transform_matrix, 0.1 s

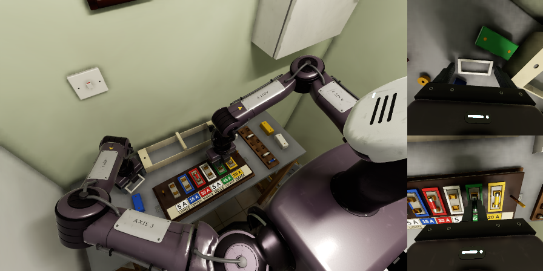R 405 15 923, 0 0 -100, 1 -100 0, 9. L 529 361 871, -1 0 -100, 38 -93 0, 94. Base. Camera 83 298 1734, 48 -30 -82, -51 -86 2
right matrix: 1.000 0.011 -0.001 0.405 0.011 -1.000 -0.003 0.015 -0.001 0.003 -1.000 0.923; gripper: 0.009
left matrix: 0.926 0.378 -0.005 0.529 0.378 -0.926 -0.002 0.361 -0.006 0.000 -1.000 0.871; gripper: 0.094
base: 0.000 0.000 0.000

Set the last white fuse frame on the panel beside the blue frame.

right matrix: 1.000 0.011 0.000 0.405 0.011 -1.000 -0.003 0.015 0.000 0.003 -1.000 0.918; gripper: 0.000
left matrix: 0.926 0.378 0.002 0.529 0.378 -0.926 -0.006 0.361 0.000 0.006 -1.000 0.864; gripper: 0.078
